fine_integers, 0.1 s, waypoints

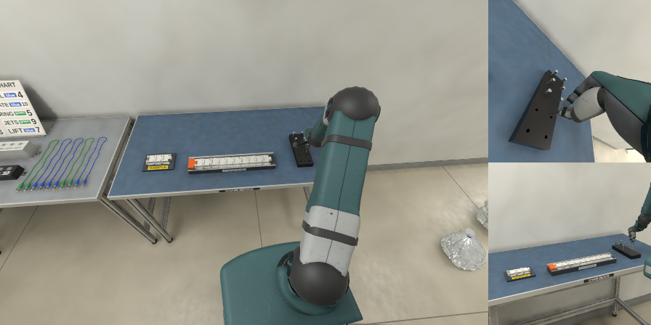R 630 -284 964, 9 -16 -98, 94 -32 14, 0, tips 15 35 125, 16 55 126, 6 44 66. Base. Camera 14 158 1713, 60 -12 -79, -19 -98 0
62997,-28445,96378,24147,17062,-379,0,1521,3502,12477,1603,5514,12629,627,4399,6563,0,0,0

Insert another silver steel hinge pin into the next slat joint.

61824,-15700,98071,15124,21708,-4118,20,1629,4270,12257,1717,4763,12372,623,4395,6542,-1,0,-8
